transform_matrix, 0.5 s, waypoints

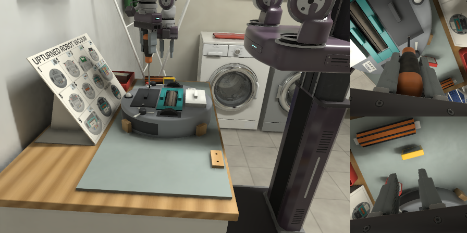R 460 -214 169, 0 0 -100, -100 1 0, 32. L 513 6 240, 0 0 -100, 76 -65 0, 30. Base. Camera 386 914 436, 2 -89 -46, -100 -4 3
right matrix: -0.010 -1.000 -0.005 0.460 -1.000 0.010 0.005 -0.214 -0.005 0.005 -1.000 0.169; gripper: 0.032
left matrix: 0.652 0.758 -0.003 0.513 0.758 -0.652 -0.002 0.006 -0.003 -0.001 -1.000 0.240; gripper: 0.030
base: 0.000 0.000 0.000

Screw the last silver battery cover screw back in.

right matrix: -0.009 -1.000 -0.004 0.460 -1.000 0.009 0.005 -0.214 -0.005 0.004 -1.000 0.170
left matrix: -0.251 0.968 -0.001 0.511 0.968 0.251 -0.002 0.006 -0.002 -0.002 -1.000 0.245; gripper: 0.021
